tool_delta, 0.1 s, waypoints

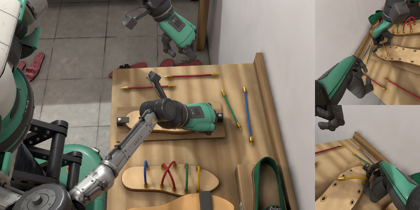R 83 892 501, 5 99 11, 95 -8 29, 0, tips 18 37 105, 21 52 108, 6 45 63, -11 43 56, -22 42 51. L 33 822 675, 1 100 -1, -83 1 55, 7, tips 18 -31 106, 18 -64 108, 7 -44 74, -10 -40 66, -22 -39 59. Base. Camera 1813, -3 84 54, 100 3 0

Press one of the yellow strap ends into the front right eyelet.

R498498511501499500500t500507497i500492496m500500500r501499500l500500500 L500499501500500499501t500501500i500500500m500500499r500500500l500500500 B500500500
